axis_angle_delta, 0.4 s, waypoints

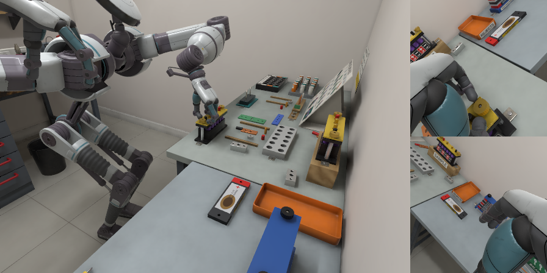R 340 -542 1162, 1 0 -100, 100 1 1, 119, tips 21 -14 152, 30 130 154, 6 130 155. L 572 -133 889, 0 0 -100, -81 59 0, 17, tips 24 -32 133, 26 -84 135, 9 -54 86. Base. Camera 733 -971 1296, -16 86 -49, 98 20 2

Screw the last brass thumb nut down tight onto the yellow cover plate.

right thumb: 0.0 0.0 0.0; index: 0.0 0.0 0.0
left position: -0.4 -0.5 0.0; rotation: 0.01 -0.01 1.00 8.9; gripper: 1.4; thumb: 0.0 -0.2 -0.1; index: 0.0 0.1 0.0; middle: -0.1 0.0 0.6
base: 0.0 0.0 0.0
